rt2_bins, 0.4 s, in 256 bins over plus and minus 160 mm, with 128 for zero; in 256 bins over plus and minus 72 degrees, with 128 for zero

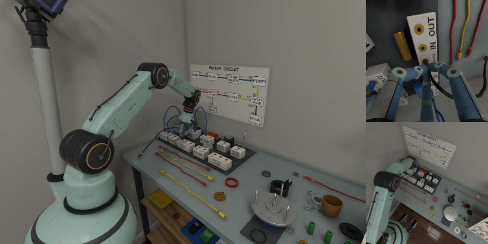R 544 196 83, -21 18 -96, -75 61 27, 1, tips 0 -7 143, 11 5 146, -6 3 146. Base. Camera -154 -593 590, 62 69 -38, 73 -68 -5

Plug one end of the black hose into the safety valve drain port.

0 128 128 126 128 128 128 233 128 128 128 128 128 128 128 128 128 128 128 128
